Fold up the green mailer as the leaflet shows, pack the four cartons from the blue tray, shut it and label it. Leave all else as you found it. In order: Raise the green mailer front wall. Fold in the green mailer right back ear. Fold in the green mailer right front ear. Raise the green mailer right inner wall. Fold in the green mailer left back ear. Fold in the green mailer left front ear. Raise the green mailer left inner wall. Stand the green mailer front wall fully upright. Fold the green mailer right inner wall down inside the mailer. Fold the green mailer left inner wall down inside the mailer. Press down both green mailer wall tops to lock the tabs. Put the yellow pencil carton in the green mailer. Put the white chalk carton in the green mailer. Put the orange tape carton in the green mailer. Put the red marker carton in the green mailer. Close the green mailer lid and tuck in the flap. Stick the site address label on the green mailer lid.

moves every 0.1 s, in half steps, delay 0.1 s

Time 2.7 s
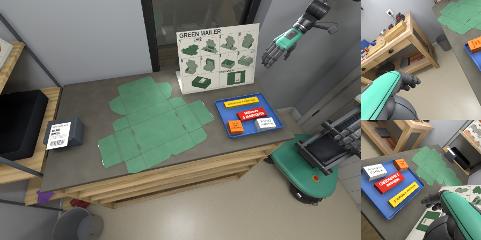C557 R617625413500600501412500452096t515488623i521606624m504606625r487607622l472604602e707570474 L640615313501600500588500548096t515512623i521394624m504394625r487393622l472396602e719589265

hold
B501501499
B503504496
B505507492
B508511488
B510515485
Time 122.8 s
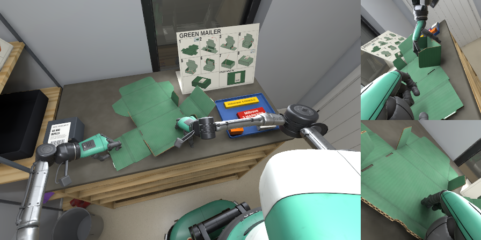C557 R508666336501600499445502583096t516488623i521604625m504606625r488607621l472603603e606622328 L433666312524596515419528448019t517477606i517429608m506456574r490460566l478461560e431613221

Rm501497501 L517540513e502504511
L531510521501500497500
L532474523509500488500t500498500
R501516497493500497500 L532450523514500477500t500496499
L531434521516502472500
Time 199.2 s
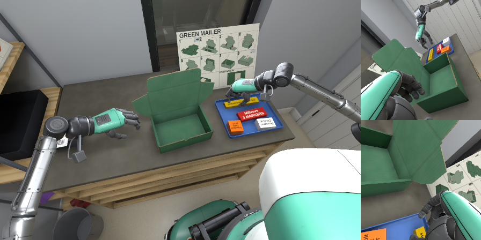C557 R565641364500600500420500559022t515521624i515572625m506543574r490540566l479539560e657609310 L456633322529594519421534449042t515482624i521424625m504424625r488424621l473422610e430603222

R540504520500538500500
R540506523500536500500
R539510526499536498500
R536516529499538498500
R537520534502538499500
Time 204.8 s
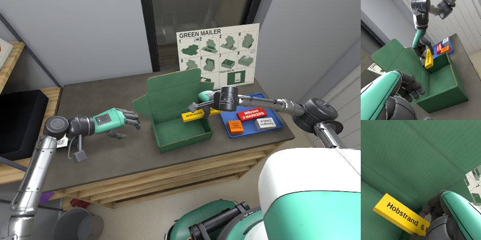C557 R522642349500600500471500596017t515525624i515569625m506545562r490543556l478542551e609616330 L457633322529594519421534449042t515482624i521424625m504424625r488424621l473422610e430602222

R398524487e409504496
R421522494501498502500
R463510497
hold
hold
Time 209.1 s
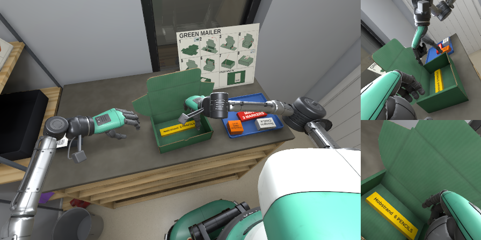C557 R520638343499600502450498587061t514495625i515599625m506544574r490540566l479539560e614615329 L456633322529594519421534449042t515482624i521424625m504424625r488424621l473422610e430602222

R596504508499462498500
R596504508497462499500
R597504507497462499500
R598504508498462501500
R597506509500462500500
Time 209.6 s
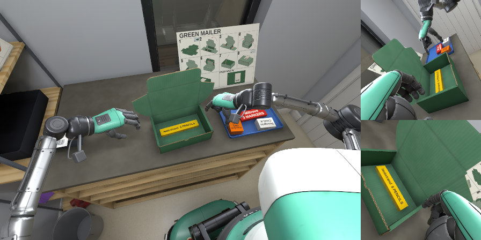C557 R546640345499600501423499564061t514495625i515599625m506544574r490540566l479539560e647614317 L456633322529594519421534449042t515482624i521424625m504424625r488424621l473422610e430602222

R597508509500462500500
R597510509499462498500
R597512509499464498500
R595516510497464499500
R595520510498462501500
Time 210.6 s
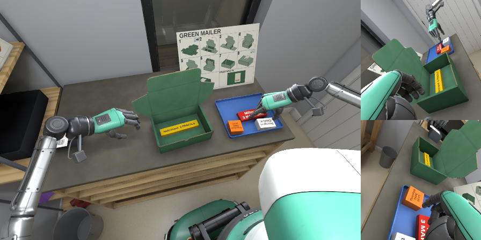C557 R598649349500600500400500499061t514495625i515599625m506544574r490540566l479539560e673595287 L456633322529594519421534449042t515482624i521424625m504424625r488424621l473422610e430602222

R556514504500476500500
hold
hold
R497500499
R498504501
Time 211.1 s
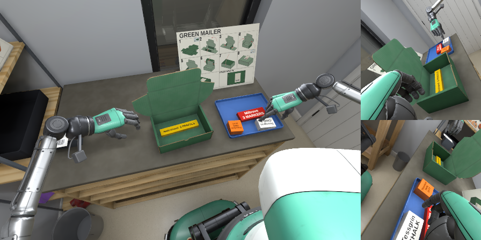C557 R605651350500600500401500489061t514495625i515599625m506544574r490540566l479539560e673595287 L456633322529594519421534449042t515482624i521424625m504424625r488424621l473422610e430602222

R496526505499496498500
R492546510
R491548508500496500500
R495538503
R500530500
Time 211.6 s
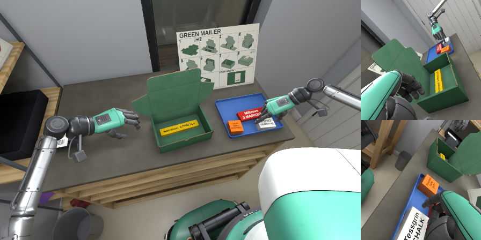C557 R603660351500600499401500486061t514495625i515599625m506544574r490540566l479539560e672598290 L456633322529594519421534449042t515482624i521424625m504424625r488424621l473422610e430602222

R502526499
R502516499
hold
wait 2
Rt500505500i500494500
Rt500511500i500489500
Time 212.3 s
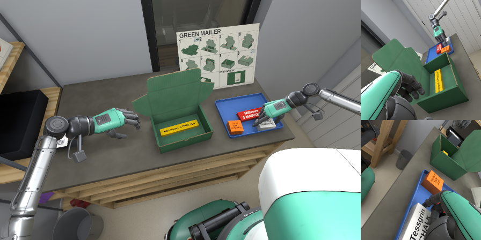C557 R604664351500600500401500486061t514495625i515599625m506544574r490540566l479539560e672599291 L456633322529594519421534449042t515482624i521424625m504424625r488424621l473422610e430602222

Rt500511500i500489500
Rt500503500i500499500
Ri501498501m500500499r500500499l500500499
Rt501506501i501493501m500500497r500500497l500500497
Rt501509501i501490501
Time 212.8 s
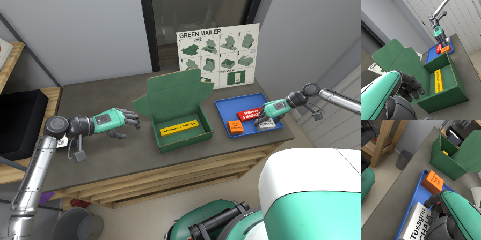C557 R604664351500600500401500486050t515503625i515591626m506544574r490540566l479539559e672599291 L456633322529594519421534449042t515482624i521424625m504424625r488424621l473422610e430602222

Rm500500497r500500497l501500497
R500490500t500510500i500490500m500500497r500500497
R500474500m500500497r500500497l501501498
R493452500m500500497r500500497l500500498
R482432497m500500497r500500497l500500498
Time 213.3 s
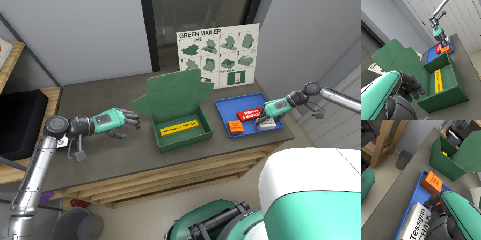C557 R603661351500600500401500486048t515503625i515589626m506544568r490540561l479540555e672598290 L456633322529594519421534449042t515482624i521424625m504424625r488424621l473422610e430602222

R460426492500498500500
R429432487500496500500m500500497r500501498l500501498
R408444483500496500500
R397458480500494500500e466532556
R392472479500494500500m500501498r499501499l500501499
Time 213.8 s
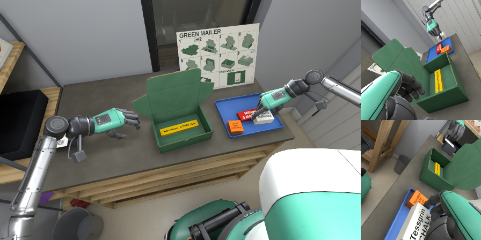C557 R587644348500600500401500484048t515503625i515589626m506544564r491540558l479541552e667603298 L456633322529594519421534449042t515482624i521424625m504424625r488424621l473422610e430602222

R390482480500494500500
R389490478500494500500
R389494478500494500500r500501499
R389494478501496502500
R389494478501496502500
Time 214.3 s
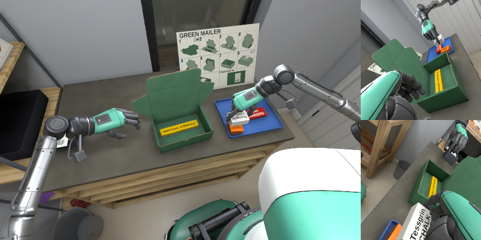C557 R557641343501600500402501478048t515503625i515589626m506545562r490542556l478542551e649613316 L456633322529594519421534449042t515482624i521424625m504424625r488424621l473422610e430602222

R389494478501494502500e413512550
R391496477501494502500e410506545
R391496477501494502500e406504538
R389498478500494500500e403504533
R390502480501496502500
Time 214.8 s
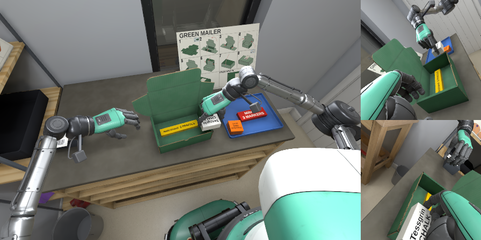C557 R527640337501600500404501473048t515503625i515589626m506545562r490542556l478542551e624615328 L456633322529594519421534449042t515482624i521424625m504424625r488424621l473422610e430602222

R392512479501496502500
R392518479501494502500
R393524481501494502500
R418524484
R463514492
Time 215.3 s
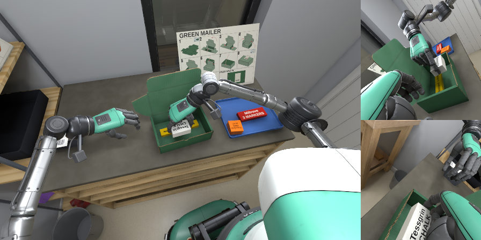C557 R501643332501600500405501469048t515503625i515589626m506545562r490542556l478542551e601616330 L456633322529594519421534449042t515482624i521424625m504424625r488424621l473422610e430602222

hold
hold
R503498501
hold
R500504500
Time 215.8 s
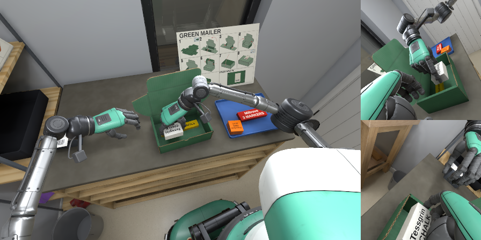C557 R496645331500600500405500469048t515503625i515589626m506545562r490542556l478542551e597616329 L457633322529594519421534449042t515482624i521424625m504424625r488424621l473422610e430602222

R504534502501498502500e508510498
R505564504501496502500e513524494
R504578502e509532492
R502574499
R500554500
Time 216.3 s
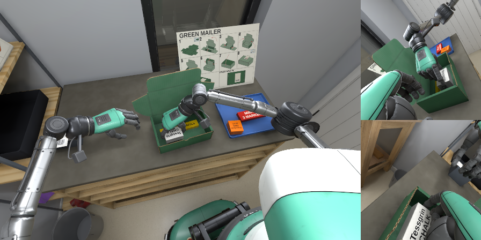C557 R496659332500600500406500467048t515503625i515589626m506545562r490542556l478542551e599623328 L457633322529594519421534449042t515482624i521424625m504424625r488424621l473422610e430602222

R500532500
R500514500
hold
hold
hold
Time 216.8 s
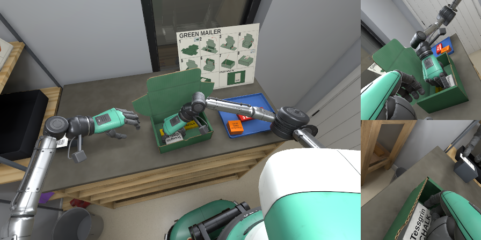C557 R496665332500600500406500467049t515503625i515589626m506545562r490542556l478542551e600625327 L456633322529594519421534449042t515482624i521424625m504424625r488424621l473422610e430602222

Rt500505500i500495500
R502502499t500500501i500500501
Rt500499500i500501500
Rt500499500i500501500
R500484500t500498500i500502500
R500456500
R498428501m500500501
R498408501t500499500i500501500m500499505r500499502l500498504
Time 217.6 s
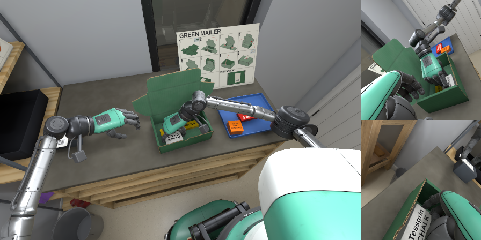C557 R496661332500600500406500467053t514500625i515592626m506545562r490542556l478542551e600623327 L456633322529594519421534449042t515482624i521424625m504424625r488424621l473422610e430602222

R514406503500502500500t500499499i500502499m500499506r500499506l500499503e506456513
R538416510500504500500m500500506r500499505l501498506
R565442515500506500500t501499500m500500506l501499504
R586474516500508500500m500499505r500500502l501499504
R597498518497510499500m500499504r500500502l500500502
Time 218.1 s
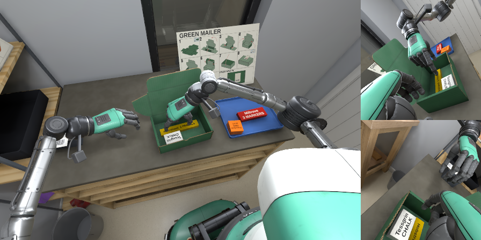C557 R506639334499600501404500470055t515499624i515594625m506544571r490541562l479539557e610615330 L456633322529594519421534449042t515482624i521424625m504424625r488424621l473422610e430602222

R600506519497510499500r500500502l500500502
R600508519499510498500r500500502e597498479
R600512519499510498500i501501500r500500502
R600516519499510498500
R599520517499508498500
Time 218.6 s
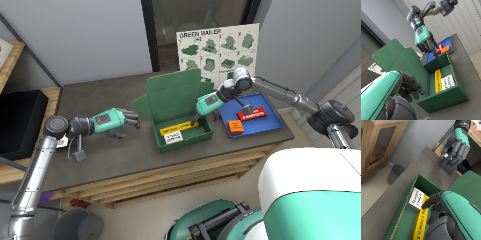C557 R533641339499600501402500480055t515499625i515595625m506543574r490540565l479539560e636615323 L456633322529594519421534449042t515482624i521424625m504424625r488424621l473422610e430602222

R597524518499508498500
R596530517499510498500
R595532518499510498500
R595534518499510498500
R574526514
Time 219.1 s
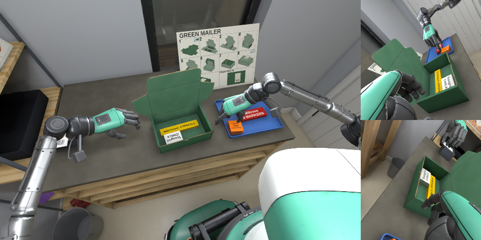C557 R559649344500600500401500488055t515499625i515595625m506543574r490540566l479539560e657612309 L456633322529594519421534449042t515482624i521424625m504424625r488424621l473422610e430602222

R536512506500502500500
hold
hold
hold
R501522502500502500500t500503499i500495500
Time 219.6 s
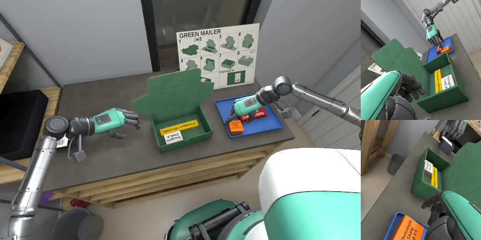C557 R566651345500600500400500490055t515499625i515595625m506543574r490540566l479539560e660611306 L456633322529594519421534449042t515482624i521424625m504424625r488424621l473422610e430602222

R504544502
R503544501t500501500i500499500
R501532502t499502500i499499500
R500528500e498500501
R499526498t500502500
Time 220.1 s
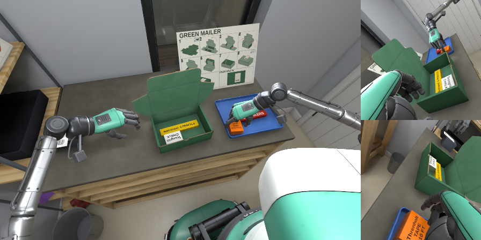C557 R567660345500600500400500491050t515502624i515591625m506543574r490540566l479539560e660612306 L456633322529594519421534449042t515482624i521424625m504424625r488424621l473422610e430602222

R500514500
hold
hold
hold
Rt500506500i500494500
Rt500512500i500488500
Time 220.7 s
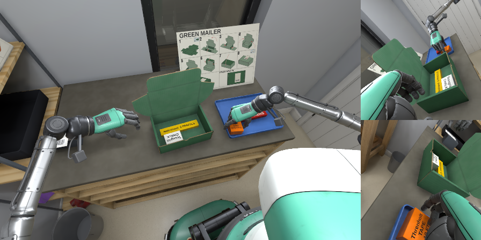C557 R566663345500600500400500491048t515504624i515590625m506543574r490540566l479539560e660612306 L456633322529594519421534449042t515482624i521424625m504424625r488424621l473422610e430602222

Rt500512500i501488500
Rt500500501i501498500
Rt501502500i501496500m500500498r500500499l500500499
Rt501505500i500494500m500500497r500500497l501500497
Ri500493500m500500497
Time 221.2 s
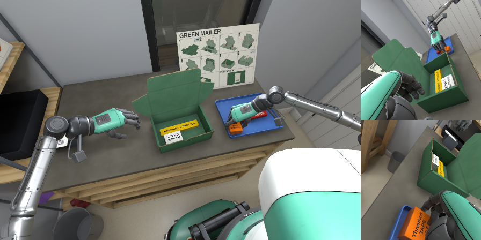C557 R566663345500600500400500491037t514511625i515583625m506543572r490540564l479539559e660612306 L456633322529594519421534449042t515482624i521424625m504424625r488424621l473422610e430602222

Rt501507500i501492500m500500497r500500497l501500497
Rt501509499i501490499m500500497r500500497l500500497
Rt501510499i501489499m500500497
R501494497t502512499i501488499m500500497r500500497l500501498
R500480500i501488499m500500497l501501498
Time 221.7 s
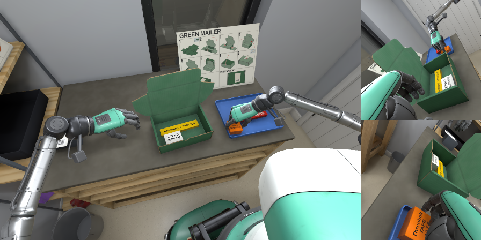C557 R566663345500600500400500491035t514512624i515581625m506543568r490540560l479539555e660612306 L456633322529594519421534449042t515482624i521424625m504424625r488424621l473422610e430602222

R497460499t501512499m500500497r500501498l500501498
R493442500m500500497r500501498l500501498
R474432495498496501500
R445434491497492499500m500501498r499501498l500501499
R426440489499490498500
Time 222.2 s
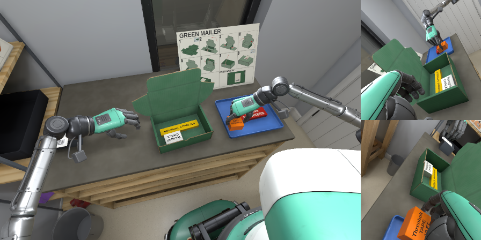C557 R561648344500600499401500488034t515512625i515580625m506544563r490541557l478541552e656612310 L457633322529594519421534449042t515482624i521424625m504424625r488424621l473422610e430602222

R416446488502490499500e433506555
R412456485500488500500
R408470483500488500500
R404486481501488502500
R403502482501486502500
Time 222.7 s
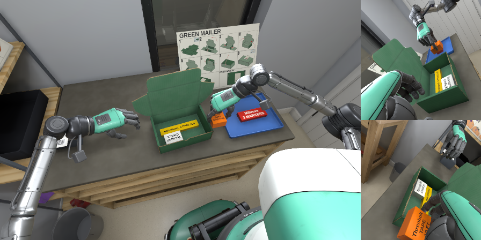C557 R537639341501600499402500478035t515512625i515580625m506544563r490542556l478541551e635614324 L456633322529594519421534449042t515482624i521424625m504424625r488424621l473422610e430602222

R404516483500486500500
R405524482500488500500e415508521
R426522486501490502500e437504512
R465510493
hold
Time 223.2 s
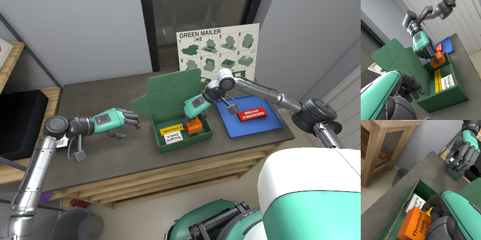C557 R516643337501600499405501468035t515512625i515580625m506544563r490542556l478541551e617616329 L456633322529594519421534449042t515482624i521424625m504424625r488424621l473422610e430602222

hold
Rt499513499m500501500r500501500
hold
R500504500503500501500
R504532500507504503500
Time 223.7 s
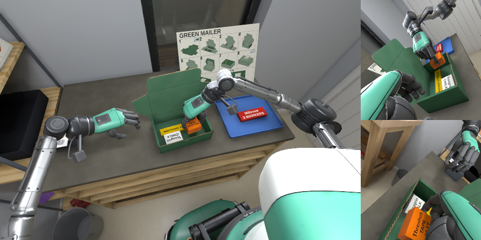C557 R516644337500600500405500468035t514513625i515580625m506545563r490543556l478541551e616617329 L456633322529594519421534449042t515482624i521424625m504424625r488424621l473422610e430602222

R509564499509506504500
R509578499508504502500
R504572500
R502552499t502512499
R499532498
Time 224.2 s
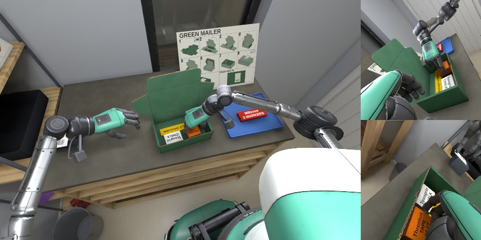C557 R518661337499600505404500471035t514513625i515580625m506545563r490543556l478541551e621624326 L456633322529594519421534449042t515482624i521424625m504424625r488424621l473422610e430602222

R499514498
hold
hold
R502500499t500509499i500491499
Rt500503500i500497500
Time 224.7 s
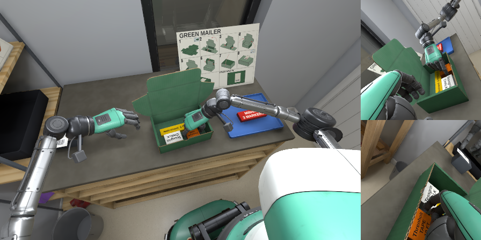C557 R518663337499600505404500471035t515512625i515580625m506545563r490543556l478541551e621625326 L456633322529594519421534449042t515482624i521424625m504424625r488424621l473422610e430602222

Rt500499500i500501500
Rt500499500i500501500
Rt500498500i500502500
Rt500498500i500502500
Rt500496500i500505500m500499502r500499501l500499501
Ri500504500m500499505r500499504l500499504
Rm500500506l500499503
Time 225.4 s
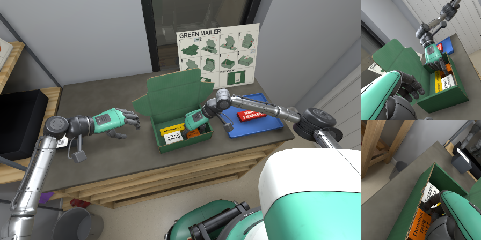C557 R518663337499600505404500471042t514508625i515586625m506545564r490542557l478541552e621625326 L456633322529594519421534449042t515482624i521424625m504424625r488424621l473422610e430602222

Rm500500506r500499507l501498503
R500494500m500500505l501498503
R498466501m500499505r500499504l501499503
R498432504r500500502
R500406507l500500502e492458514
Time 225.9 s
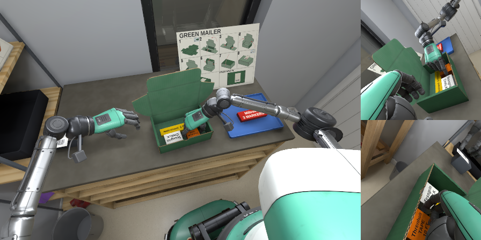C557 R518660337499600505404500471044t515506625i515587625m506544573r490540565l479538557e621624326 L456633322529594519421534449042t515482624i521424625m504424625r488424621l473422610e430602222

R507400512500506500500r500500501e497454514
R527420518498518501500e522464505
R549452524497530499500
R562478526497538499500
R566494524498538501500
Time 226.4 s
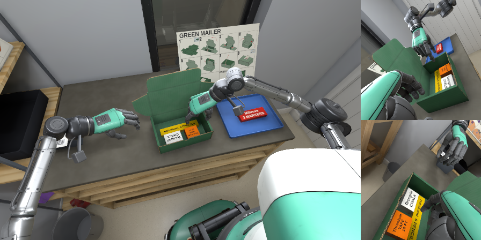C557 R523640341499600505401500483044t514506625i515587625m506544574r490540566l478538559e625614328 L456634322529594519421534449042t515482624i521424625m504424625r488424621l473422610e430602222

R565502522498538501500
R562502521498538501500
R562504521500538500500
R563504523500538500500
R563504523497538499500
